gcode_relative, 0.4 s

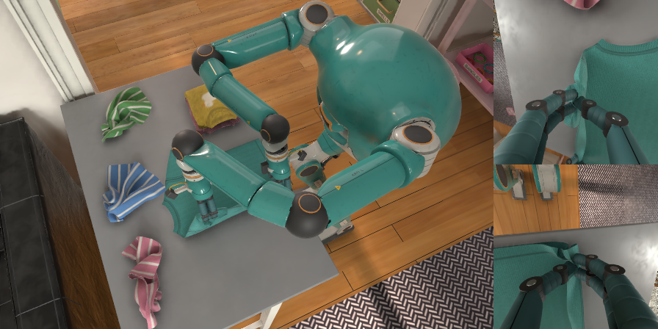R 365 111 735, 0 30 -95, 0 95 30, 0, tips 0 -8 145, 12 4 146, -12 4 146. L 582 109 788, 0 31 -95, 0 -95 -31, 0, tips 0 6 146, 12 -5 147, -12 -6 147. Base. Camera 663 507 1740, -21 -45 -87, -91 41 2

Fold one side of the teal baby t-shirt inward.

T1 G91 G1 X-0.2 Y-1.3 Z0.1 A1.6 B-0.3 C0.0 S0.4
T2 G91 G1 X-0.4 Y-11.2 Z-2.7 A1.7 B0.0 C0.0 S0.2
